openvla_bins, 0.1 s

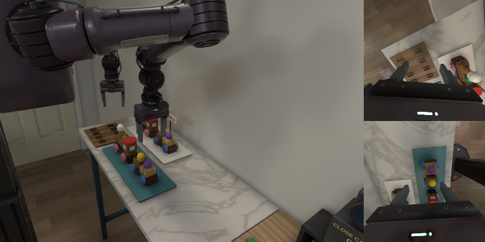R -106 51 860, -5 90 43, -82 21 -53, 80. L -345 -85 1229, -5 90 43, 99 0 10, 80. Base. Camera 604, 4 -90 -43

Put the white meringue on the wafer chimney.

141 136 116 128 128 128 184 128 128 128 128 128 128 186 128 128 128
